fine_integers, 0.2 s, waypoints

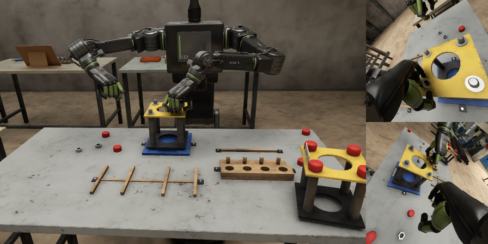R 459 -321 1005, 0 0 -100, 31 95 0, 24, tips 17 20 107, 16 74 108, 6 43 74, -10 40 66, -21 39 59. L 486 -51 964, 0 0 -100, -42 91 0, 23, tips 16 -20 107, 17 -73 108, 6 -43 74, -10 -40 66, -22 -39 59. Base. Camera 1504 53 1359, -92 -8 -39, -7 100 -3
45927,-32109,100541,4974,31004,-2,2437,1684,1952,10669,1630,7446,10775,648,4332,7427,-990,4023,6568,-2128,3903,5925,48641,-5061,96434,-6789,30667,8,2334,1648,-2003,10670,1662,-7346,10800,624,-4327,7376,-1025,-3993,6594,-2181,-3949,5945,0,0,0

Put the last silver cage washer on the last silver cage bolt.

45933,-32115,100536,4972,31002,-24,2458,1688,1945,10671,1619,7440,10769,649,4333,7438,-995,4024,6556,-2096,3904,5924,48650,-5055,96441,-6807,30666,4,2208,1645,-2206,10670,1663,-7144,10803,625,-4307,7332,-1029,-3983,6591,-2157,-3952,5952,-2,4,0
